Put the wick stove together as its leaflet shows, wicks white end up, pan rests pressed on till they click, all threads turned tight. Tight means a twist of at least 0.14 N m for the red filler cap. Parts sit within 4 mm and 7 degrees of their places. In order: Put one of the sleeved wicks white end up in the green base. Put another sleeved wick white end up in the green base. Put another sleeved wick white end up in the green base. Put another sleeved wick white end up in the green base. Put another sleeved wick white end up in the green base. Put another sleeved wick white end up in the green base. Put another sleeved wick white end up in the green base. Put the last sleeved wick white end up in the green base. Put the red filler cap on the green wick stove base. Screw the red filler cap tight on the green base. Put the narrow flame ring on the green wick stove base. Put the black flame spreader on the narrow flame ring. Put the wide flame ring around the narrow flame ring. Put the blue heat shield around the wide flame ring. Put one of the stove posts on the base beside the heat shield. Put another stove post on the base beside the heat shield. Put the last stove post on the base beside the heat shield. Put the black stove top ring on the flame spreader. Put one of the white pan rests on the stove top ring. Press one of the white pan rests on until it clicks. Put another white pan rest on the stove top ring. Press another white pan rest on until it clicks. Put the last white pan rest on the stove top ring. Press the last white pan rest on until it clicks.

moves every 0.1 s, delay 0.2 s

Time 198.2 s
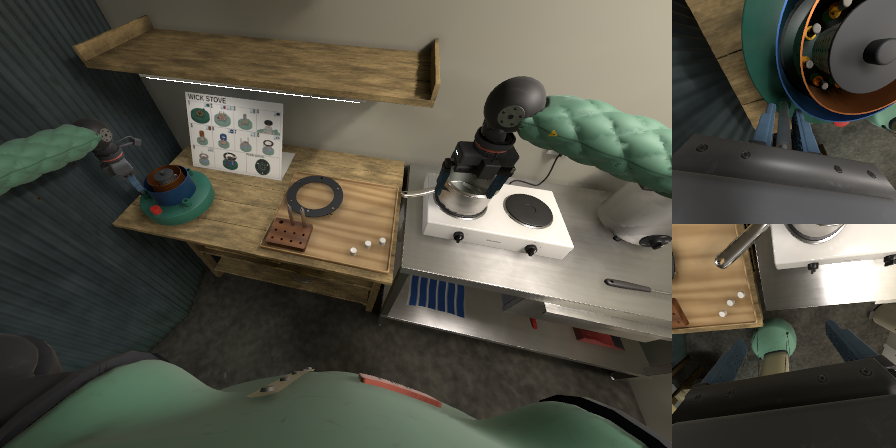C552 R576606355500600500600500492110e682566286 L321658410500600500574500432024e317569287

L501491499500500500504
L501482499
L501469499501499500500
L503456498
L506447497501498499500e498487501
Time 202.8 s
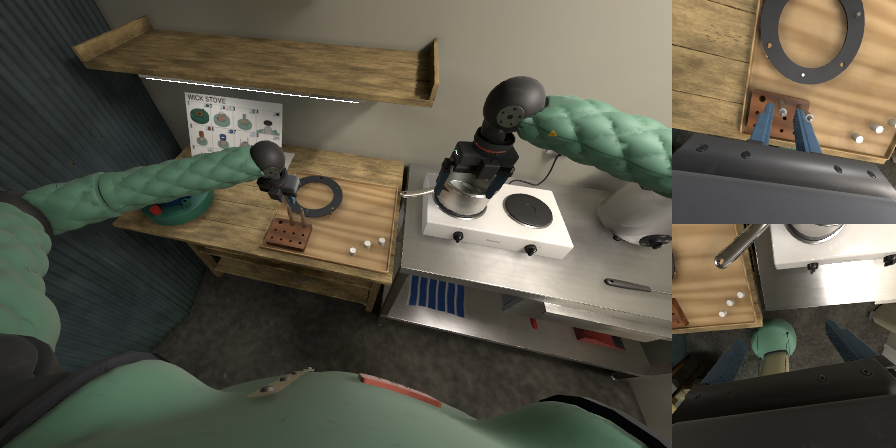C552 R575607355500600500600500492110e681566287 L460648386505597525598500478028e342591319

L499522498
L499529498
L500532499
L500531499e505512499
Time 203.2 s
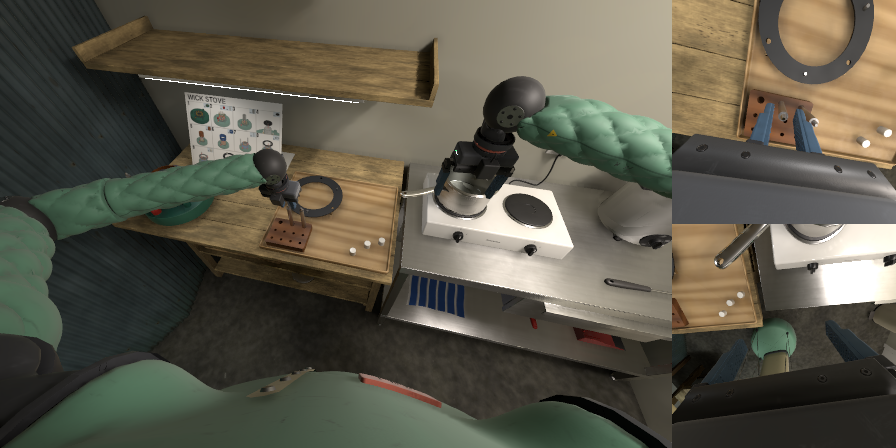C552 R575607355500600500600500492110e681566287 L460659386505597525598500478028e343595317

L500525498e504508500
L499517498
L500508499
hold
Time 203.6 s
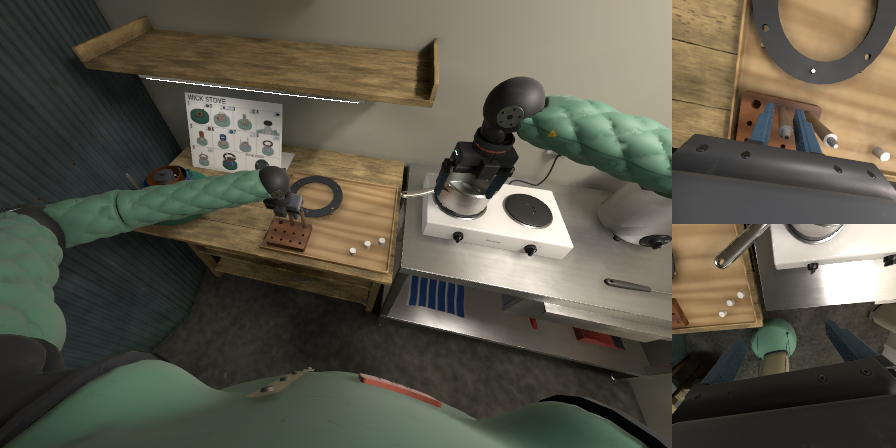C552 R575607355500600500600500492110e681566287 L460669386505597525598500478028e344599316

hold
L499498499500500499472
hold
hold
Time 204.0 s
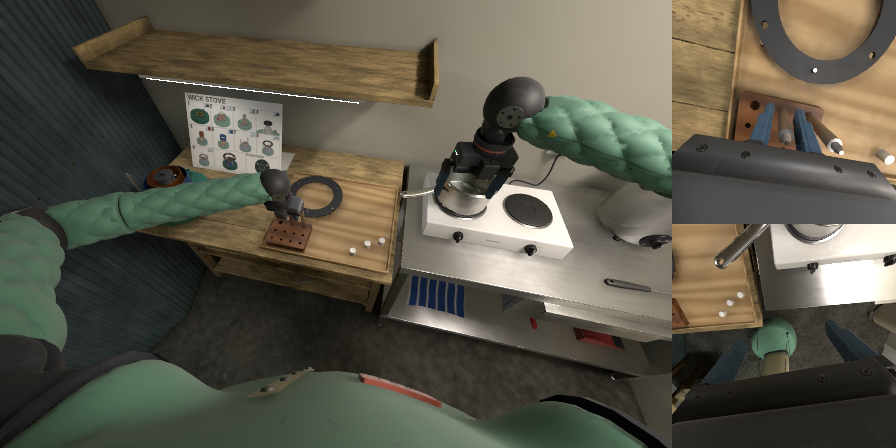C552 R575607355500600500600500492110e680566287 L460670386506597525598500478028e344599316

L500499499
hold
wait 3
L500493499
L500484499
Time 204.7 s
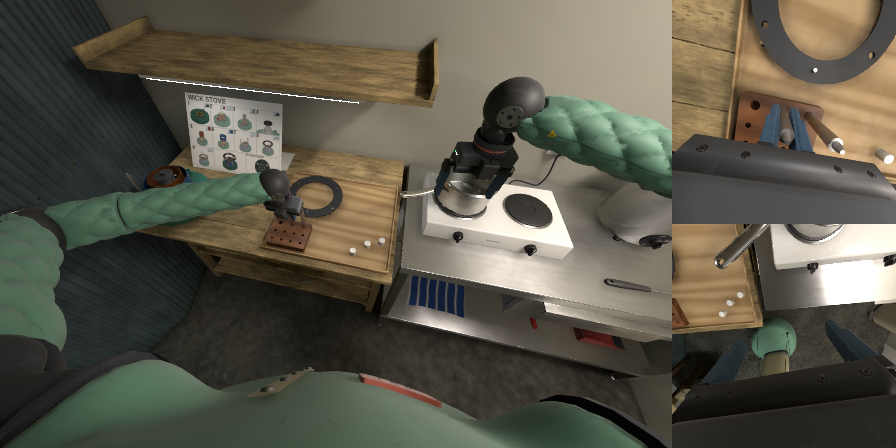C552 R575607355500600500600500492110e681566287 L460669386506597525598500478013e344599316

L498471500
L495460501
L487453505
L478454510e489476500
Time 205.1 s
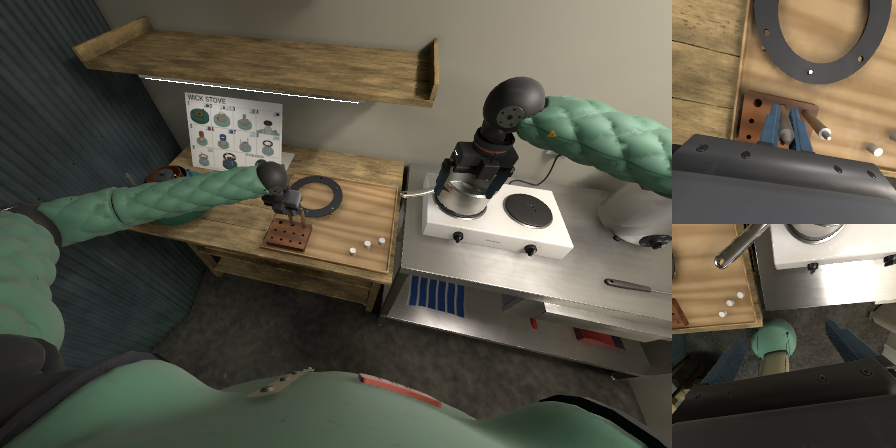C552 R575607355500600500600500492110e681566287 L459659386506597525598500478013e343595316

L468462516e485475495
L461469520e484478491
L455478523e483481487
L453486524
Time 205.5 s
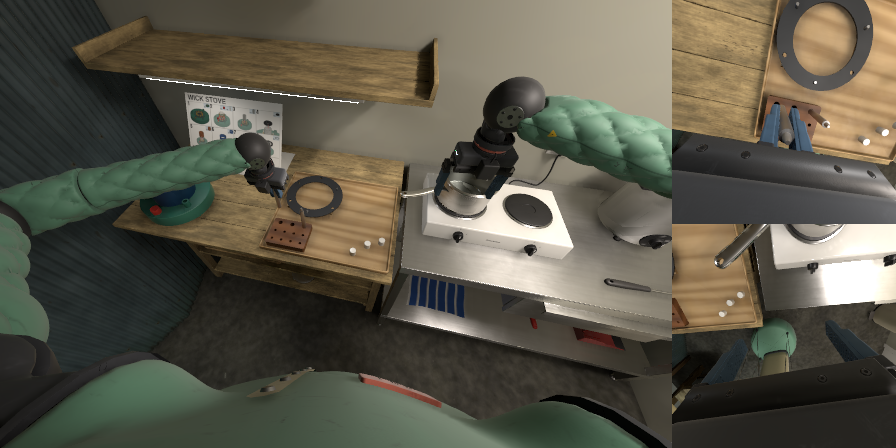C552 R575607355500600500600500492110e681566287 L444641394506597525598500478013e335584313

L453490524
L452492524501500501500
L453494524
L452494525
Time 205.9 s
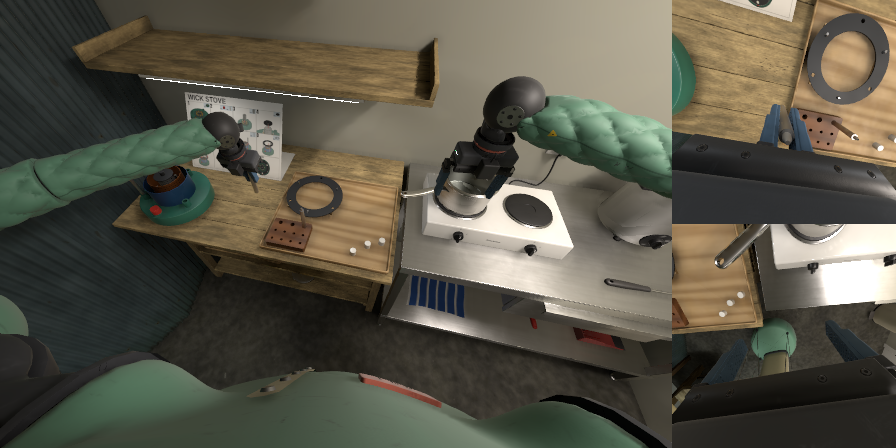C552 R576607355500600500600500492110e681566287 L426638403506597525598500478013e328578305

L453494524e494491494
L453494524e496491497
L452493524
L453493524
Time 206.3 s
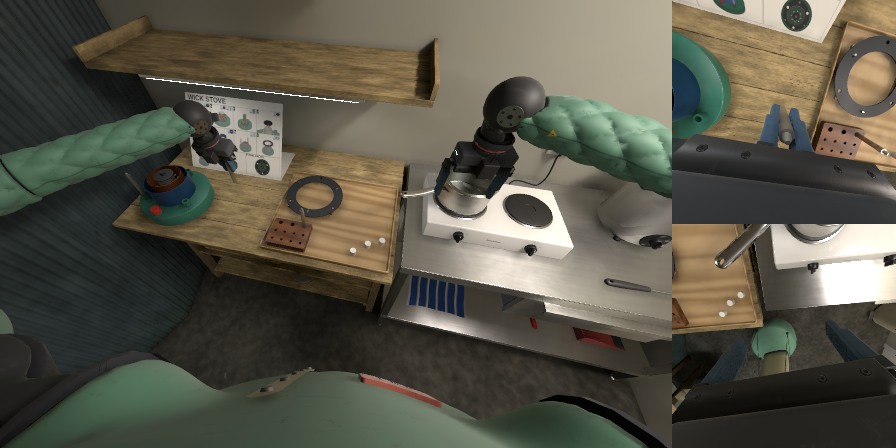C552 R576607355500600500600500492110e681566287 L405636414506597525598500478013e324573300

L454493523
L453493524
L453493525
L454494524
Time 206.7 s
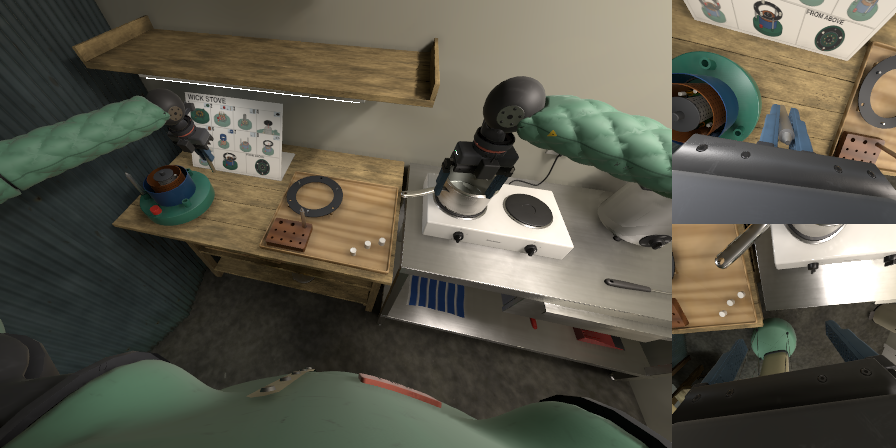C552 R576607355500600500600500492110e681566287 L382634426506597525598500478013e323571298

L454497523e506500511
L454500523e508501514
L455508523e511507517
L459517521e513512518
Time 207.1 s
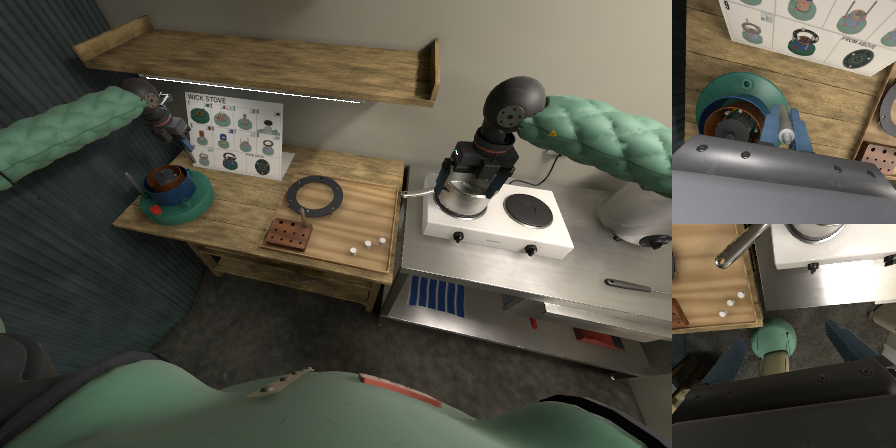C552 R576607355500600500600500492110e681566287 L361634437506597525598500478013e324570300

L470528515e513514517
L482533509
L493527503
L499517500
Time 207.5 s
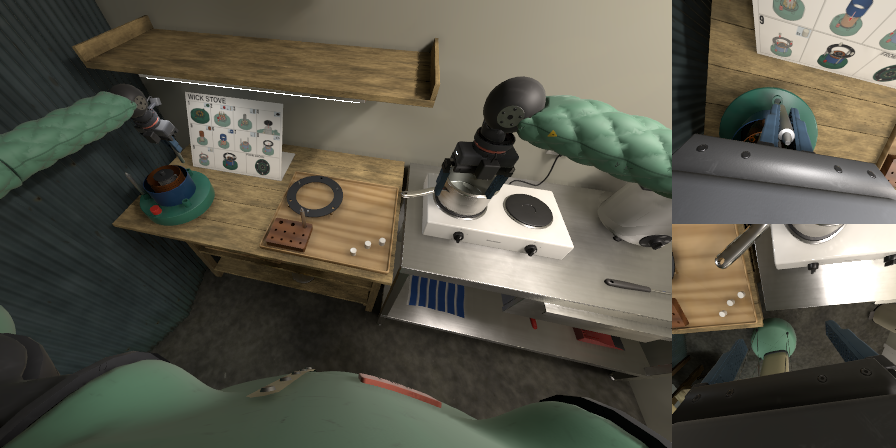C552 R576607355500600500600500492110e681566286 L350645443506597525598500478013e327574304

L502506499
hold
L501498498
hold
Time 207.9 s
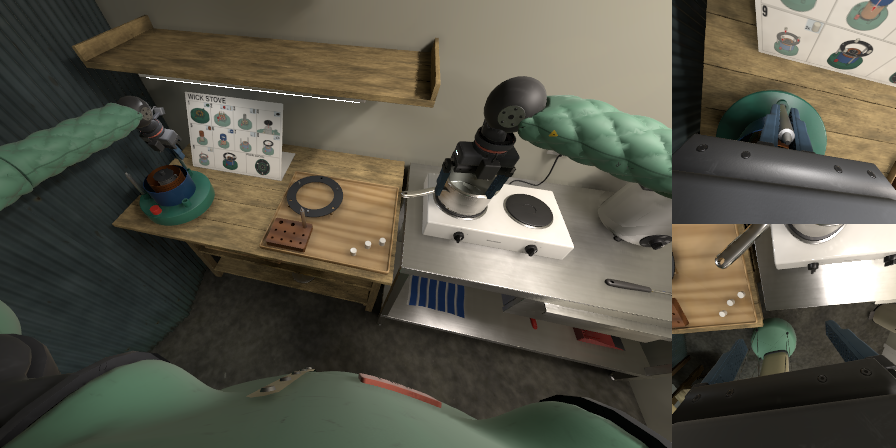C552 R576606354500600500600500492110e681566286 L350650443505597526598500478013e328576304

hold
hold
L502497499
L503496499
hold
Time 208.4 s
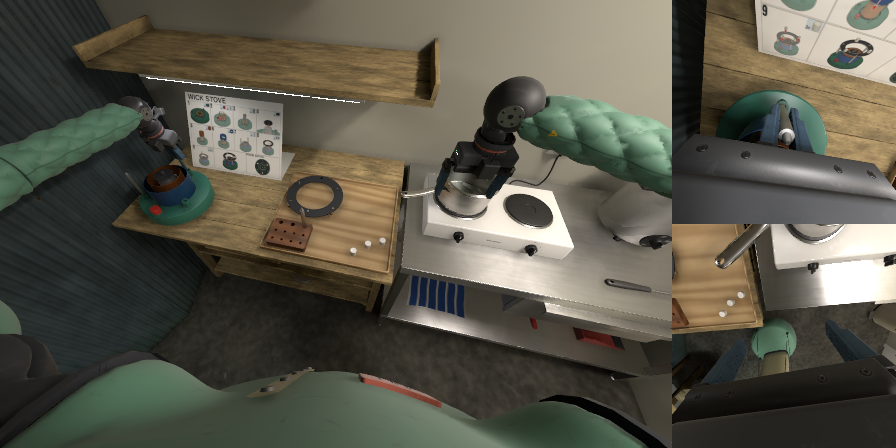C552 R576606355500600500600500492110e681566286 L350650443505597525598500478013e328576304

hold
hold
L501499499
L501501499
L501505499
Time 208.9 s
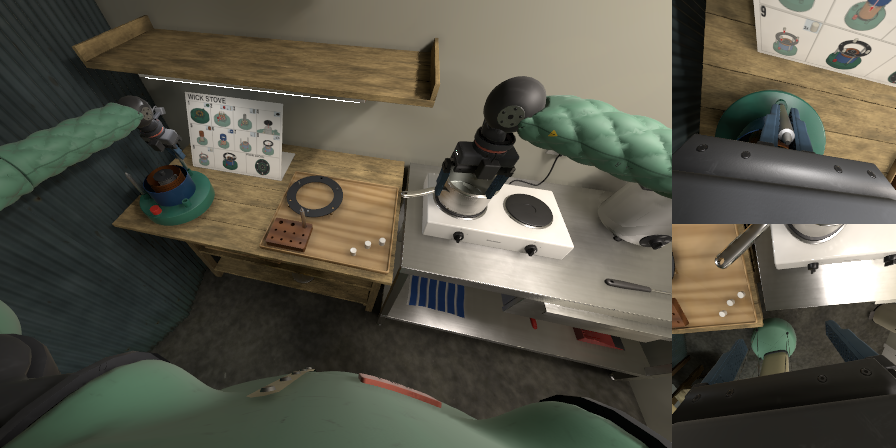C552 R576606355500600500600500492110e681566286 L350650443505597525598500478013e328576304

L501508499
L501509499
L501510498
L501508498
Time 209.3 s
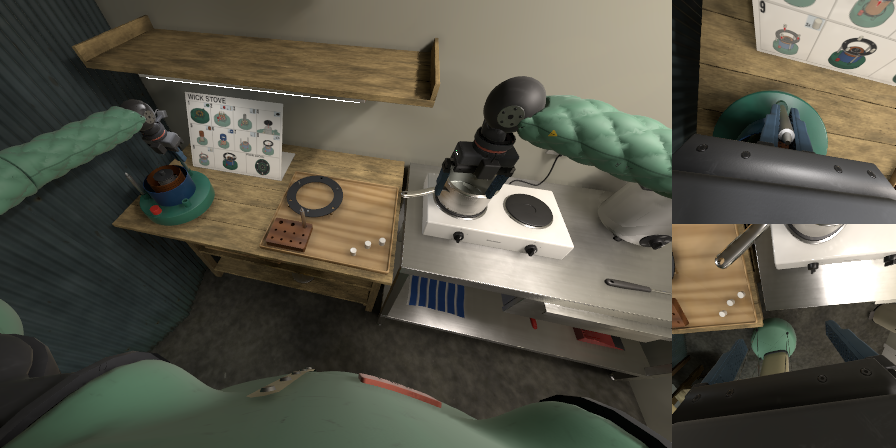C552 R576606355500600500600500492110e681566286 L350654443505597525598500478013e328578305

L501507499
L501503499
hold
hold
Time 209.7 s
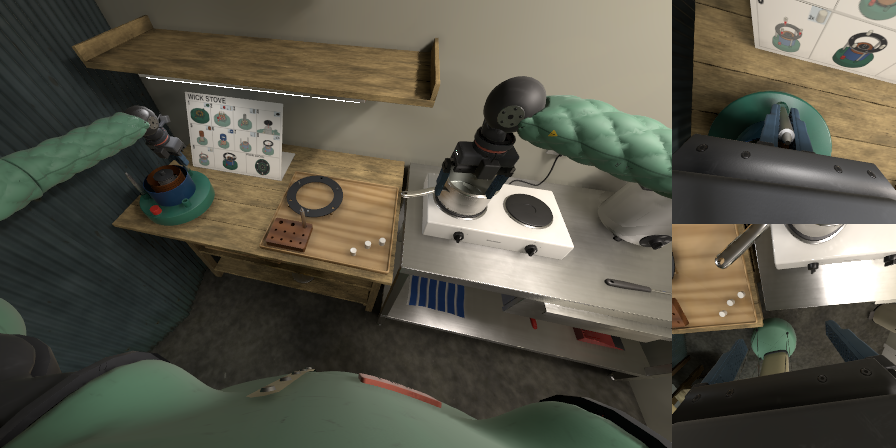C552 R576606355500600500600500492110e681566286 L350658443505597525598500478013e329579305

hold
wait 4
L501498499500500500511
hold
hold
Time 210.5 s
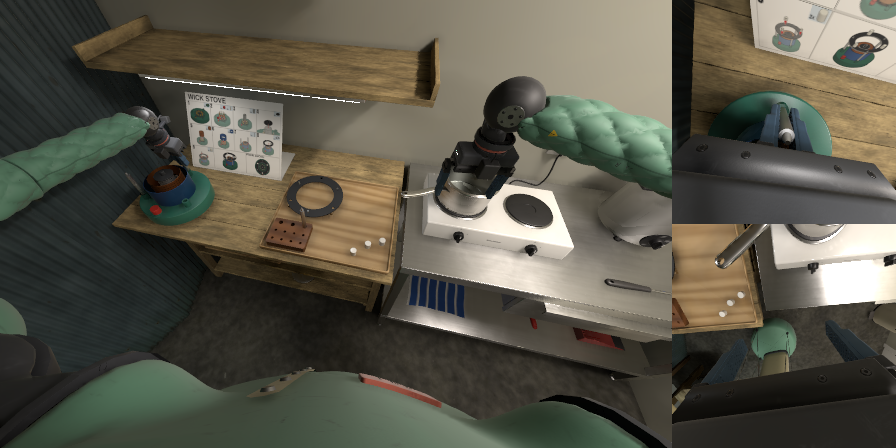C552 R576606355500600500600500492110e681566286 L350658443505597525598500478013e329579305

hold
hold
hold
L501491498500500500504
L500482498
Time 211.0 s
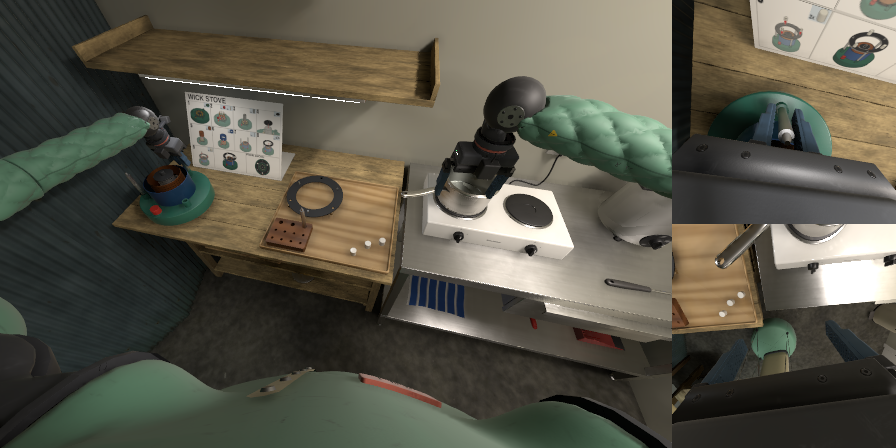C552 R576606355500600500600500492110e681566286 L350658443506597525598500478028e329579305

L500468497
L499457493499500500500e497485501
L497454482
L498459472498500501500
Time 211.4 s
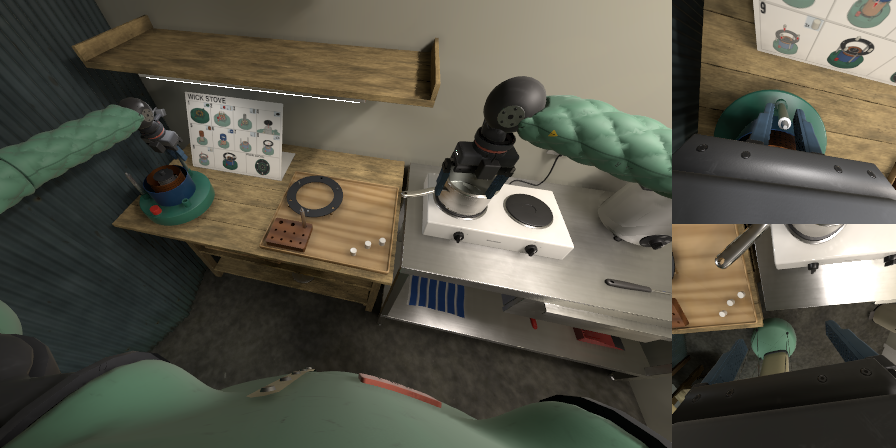C552 R576607354500600500600500492110e681566286 L350646442506597525598500478028e327574303

L511477464
L528493461498500500500
L542504464496500500500
L550505470495500501500
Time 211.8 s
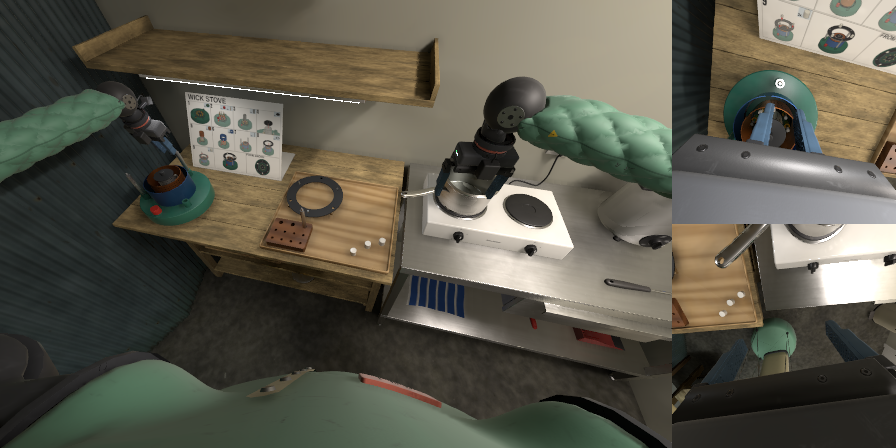C552 R576606355500600500600500492110e681566287 L354636428505597523598501478028e320568293

L553505476496500501500e506506510
L554505477496500500500e508506514
L554504478497500500500
L554504478497500500500
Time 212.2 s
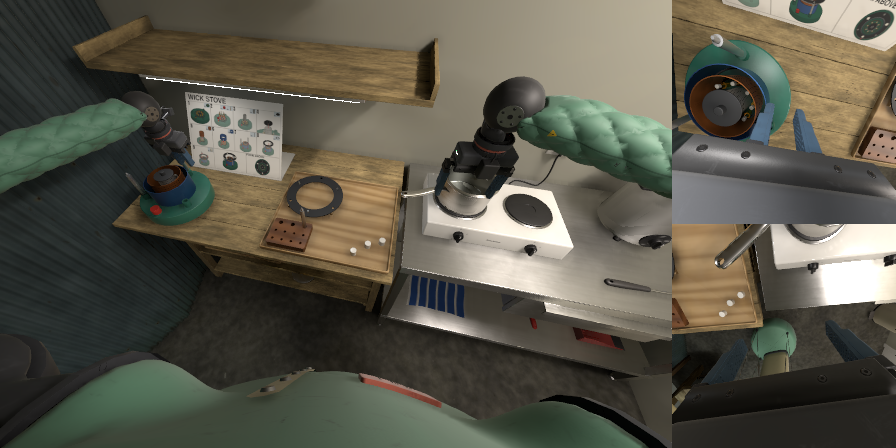C552 R576607355500600500600500492110e681566287 L376639417503598517598500478028e320569294

L553504479497501500500
L553504479497500501500
L554504479497500501500e516512523
L553504479497500500500
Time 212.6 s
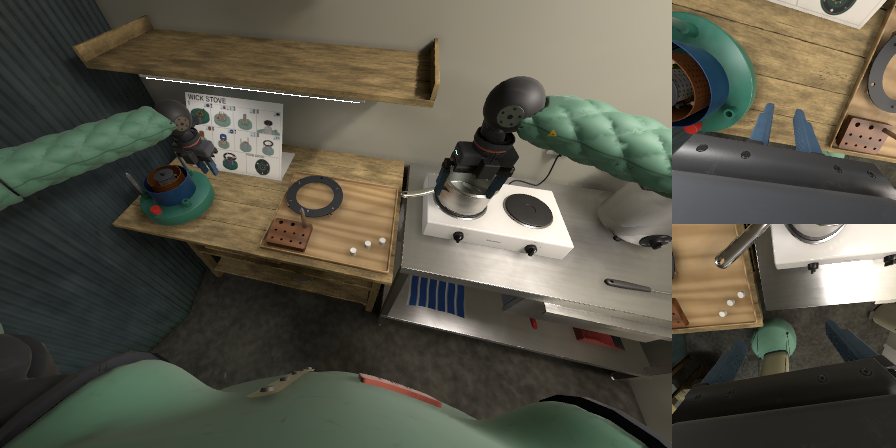C552 R576607355500600500600500492110e681566287 L402642408502599512598501478028e324573299

L554504479497500500500
L552504478497500501500
L553504478
L553504479498500500500e524515527
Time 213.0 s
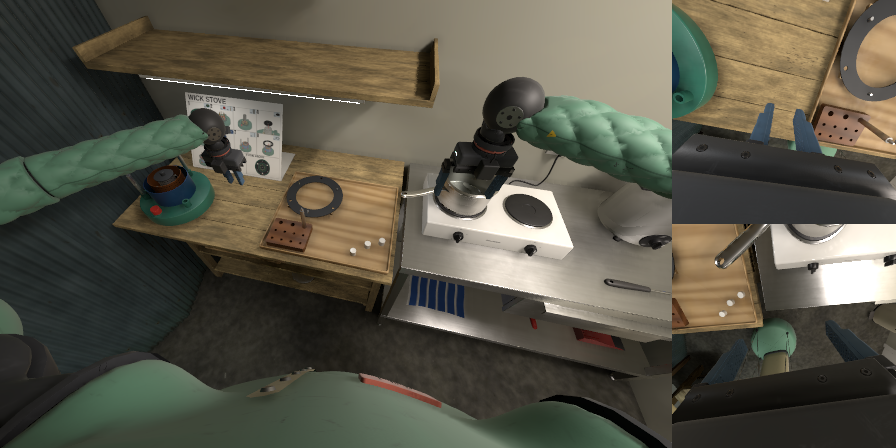C552 R576607355500600500600500492110e681566287 L424644399501600509598501478028e330579307

L553504479497500500500
L552503480497500500500
L553504479497500501500
L553504479497500501500
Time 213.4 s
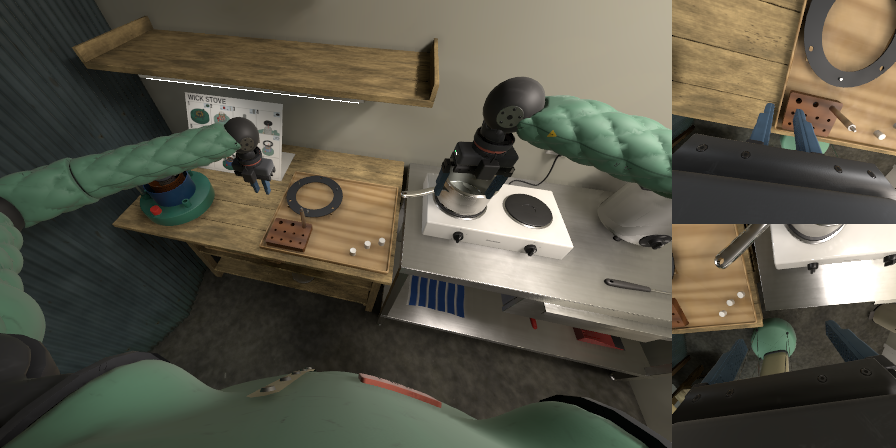C552 R575607355500600500600500492110e681566287 L447646391501600505598500479028e339585318

L548504481497500500500e532516526
L543503482498501500500e531513524
L531501486499501500500e525510518
L520501491499500500500
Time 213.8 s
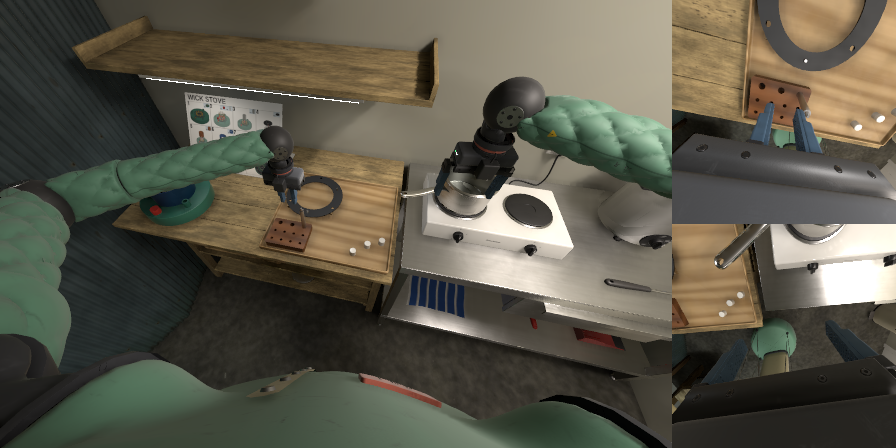C552 R575607355500600500600500492110e680566286 L465648384500600501598500478028e351591328

L507500496
hold
hold
L499499499
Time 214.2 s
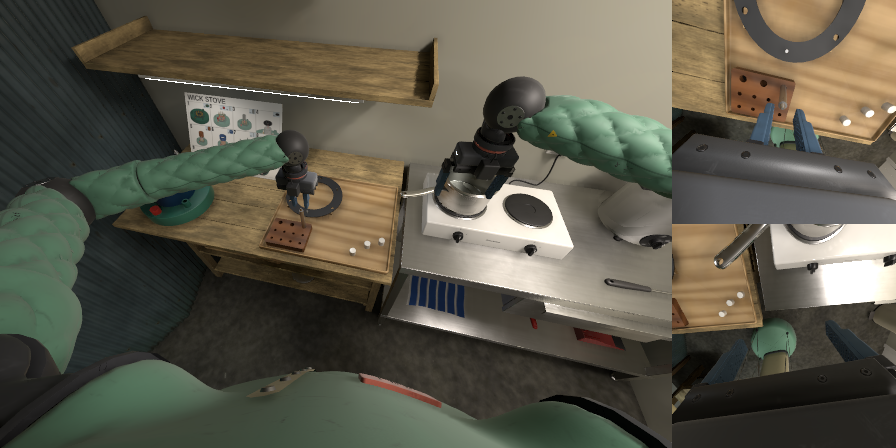C552 R575607355500600500600500492110e680566286 L471649382500600500598500478028e355593330

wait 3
L498499499
hold
hold
L499499499
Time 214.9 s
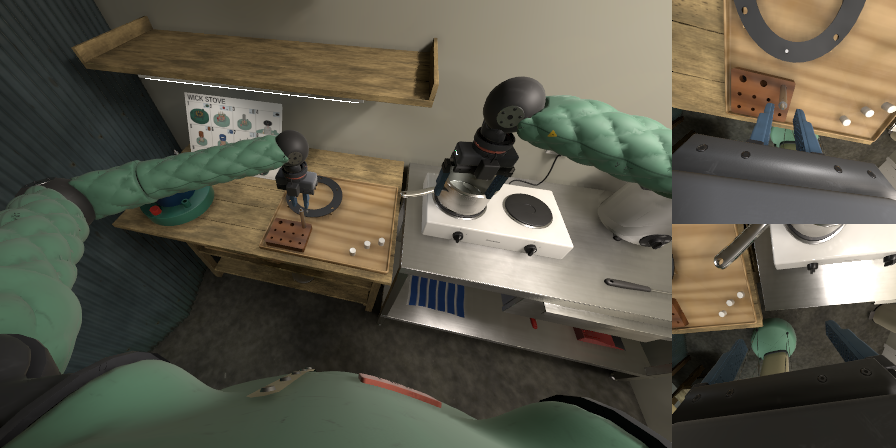C552 R575607355500600500600500492110e680566286 L470649382500600500598500478028e355593330

hold
L499502499
L499508499
L499517499
L499526499
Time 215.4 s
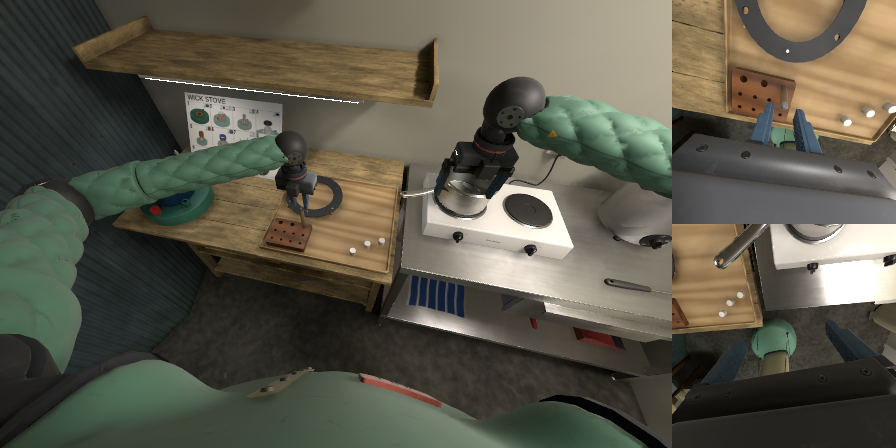C552 R575607355500600500600500492110e680566286 L470650382500600500598500478028e355594330

L499532499
L499533500
L499528499
L499520499e506507501
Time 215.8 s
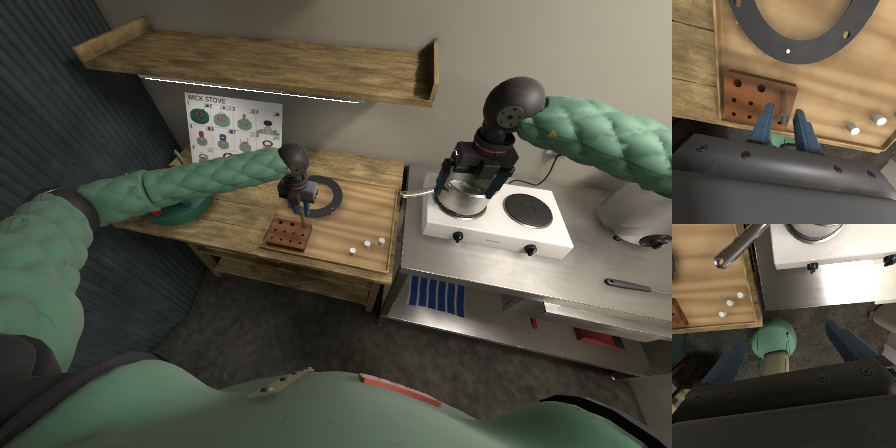C552 R575607355500600500600500492110e680566286 L470662382500600500598500478028e356600328

L499512499
L500504499
hold
hold
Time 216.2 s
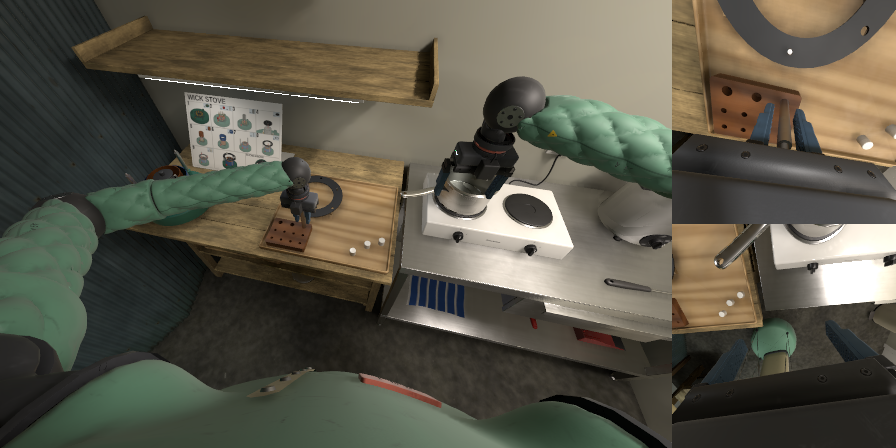C552 R575607355500600500600500492110e680566286 L470670382500600500598500478028e357601327

L499498500500500500472
hold
hold
hold
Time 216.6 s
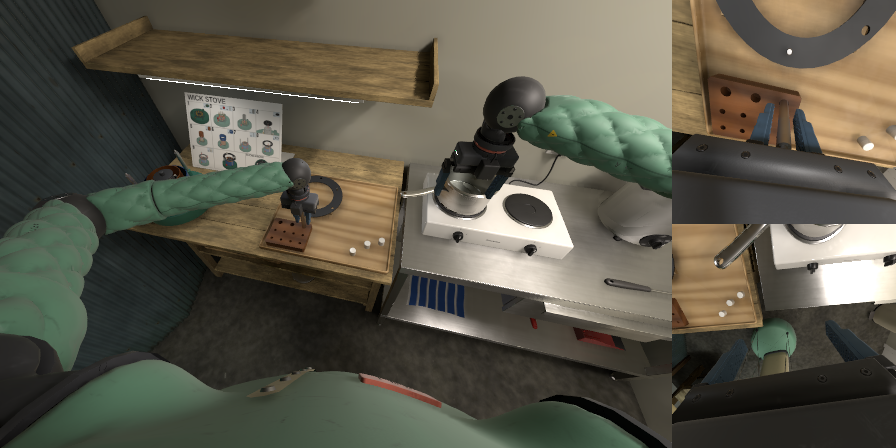C552 R575607355500600500600500492110e680566286 L470670382500600500598500478028e357601328

hold
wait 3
L499492499
L499483498
L498469499
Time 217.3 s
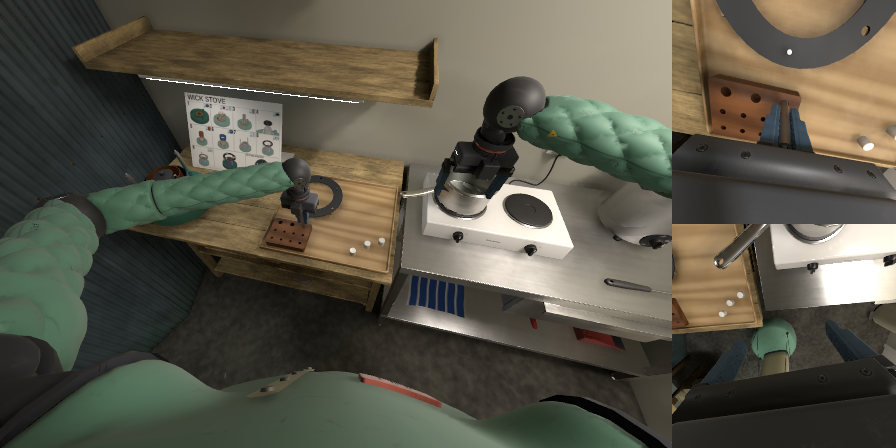C552 R575607355500600500600500492110e680566286 L470670382500600500598500478013e357601328

L494458499
L484452502500499500500
L473454503500497500500e482476496
L461462505500494500500e476475489
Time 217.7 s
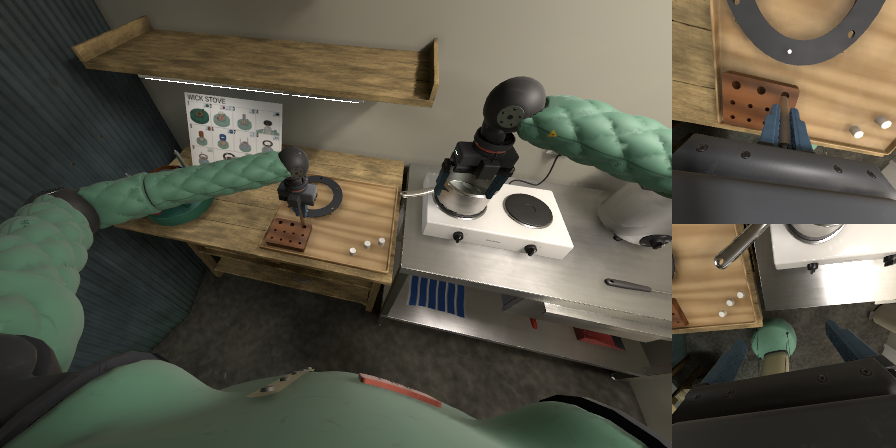C552 R575607354500600500600500492110e680566286 L468656382500600501598500478013e353595328

L452470508500492500500
L447480509499492500500
L446485509500493500500
L445489509500493500500
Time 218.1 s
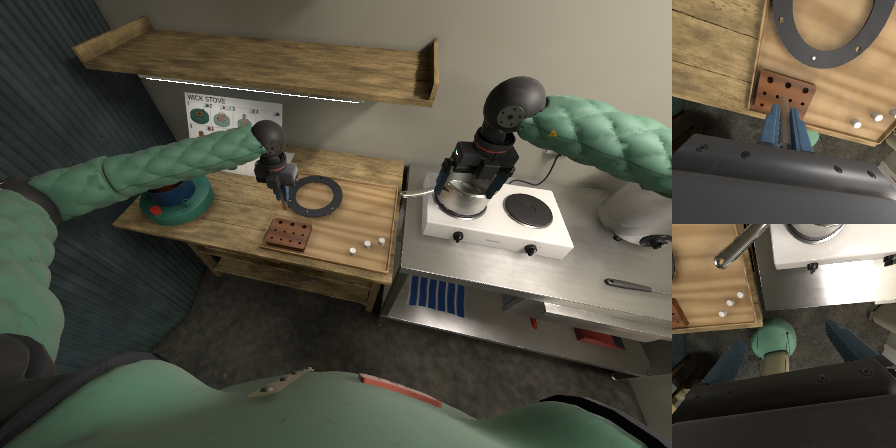C552 R575607355500600500600500492110e681566286 L448640385500600500599500489013e340585319

L444491510500493500500
L444494510500492500500e479483477
L444496509500491500500
L444497509500491501500
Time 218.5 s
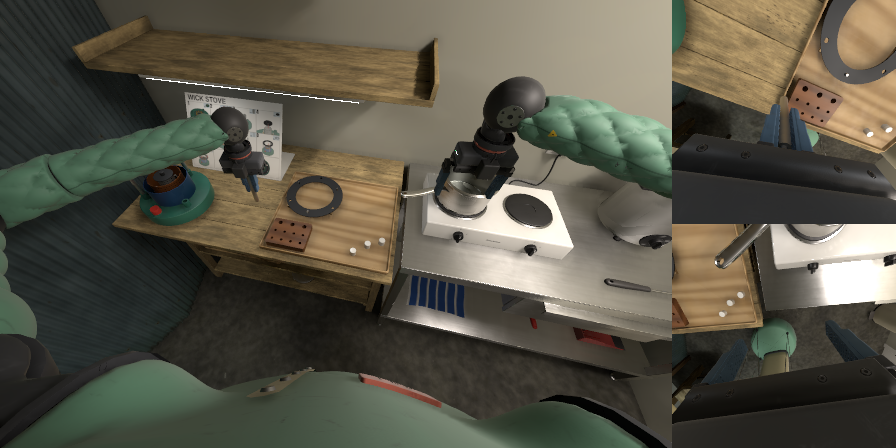C552 R576607355500600500600500492110e681566287 L428637389500600500600500498013e329577307

L445498509500492501500
L444498510501493500500
L445498509501492500500
L445499509500491500500
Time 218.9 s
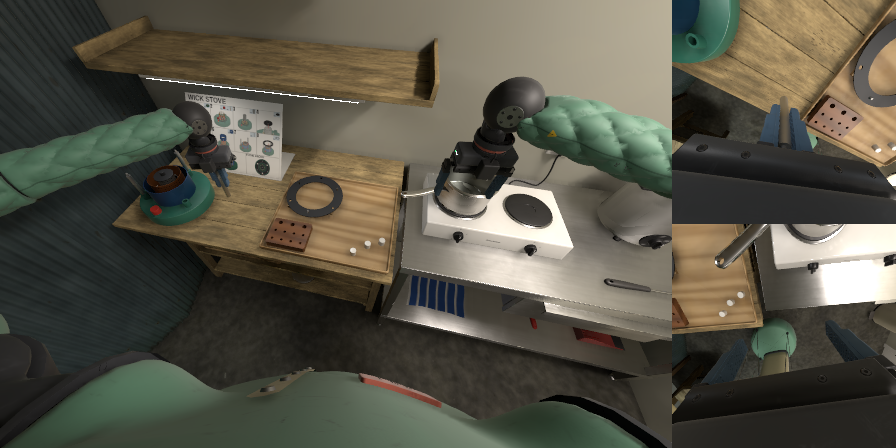C552 R576607355500600500600500492110e681566287 L404637394500600500599500510013e321571295

L445501510500491501500
L446506509500491501500e495495491
L450511508500491500500e497496495
L457519507501494500500
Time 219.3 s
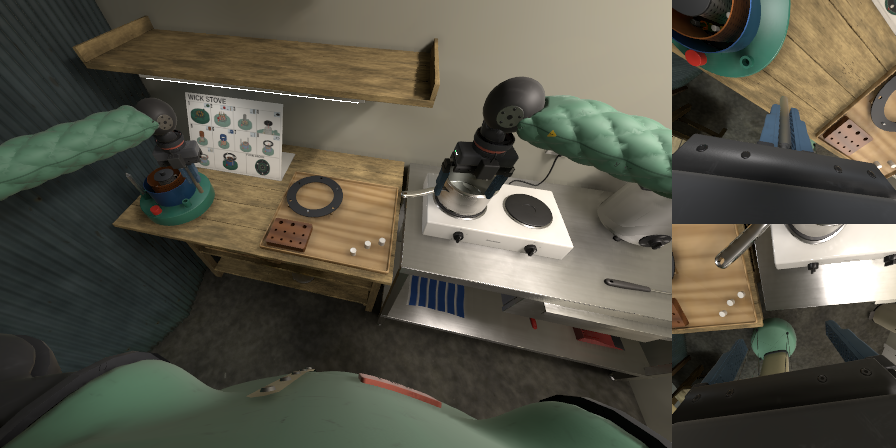C552 R576607355500600500600500492110e681566287 L377638399500600500597500525013e317567288

L469526505
L483525502
L495517500
L501507499
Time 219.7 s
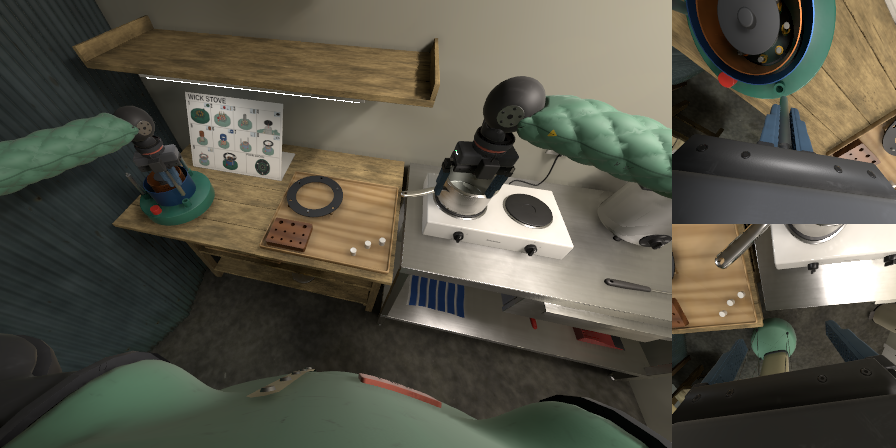C552 R576606355500600500600500492110e681566287 L363649401500600500595500530013e316568285

hold
hold
L501498499
hold
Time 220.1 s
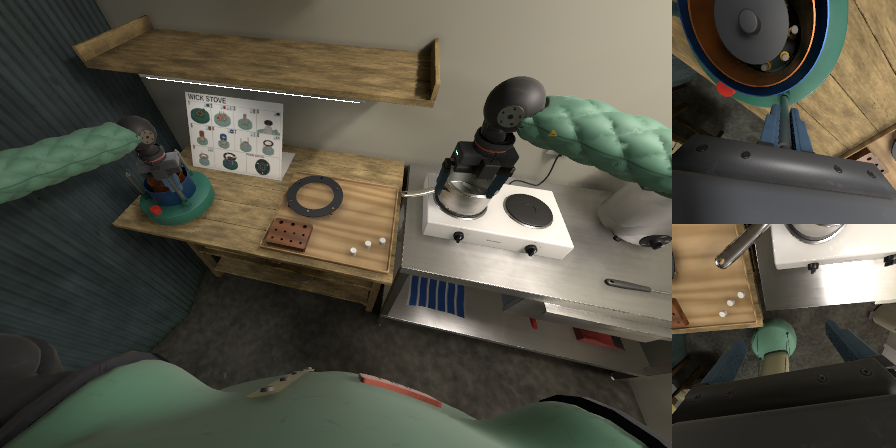C552 R576607355500600500600500492110e681566287 L362651401500600501595500530013e316568285

hold
L502497499
hold
L502497499
hold
